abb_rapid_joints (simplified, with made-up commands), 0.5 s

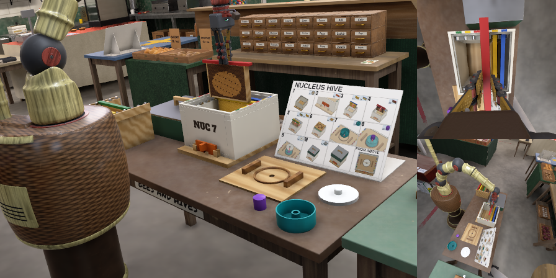R joints 17 33 21 65 0 61 -92, 713 -208 366, 0 0 -100, 97 -25 0, 18. Torso joints 310. Base. Camera -771 -1105 676, 77 54 -35, 53 -84 -12
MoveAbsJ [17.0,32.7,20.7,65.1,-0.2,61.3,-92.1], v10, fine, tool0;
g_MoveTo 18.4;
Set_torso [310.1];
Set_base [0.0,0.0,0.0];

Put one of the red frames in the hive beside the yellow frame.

MoveAbsJ [17.0,38.3,24.5,64.9,-0.2,52.2,-92.2], v300, fine, tool0;
g_MoveTo 8.7;
Set_base [-0.1,-0.1,0.0];
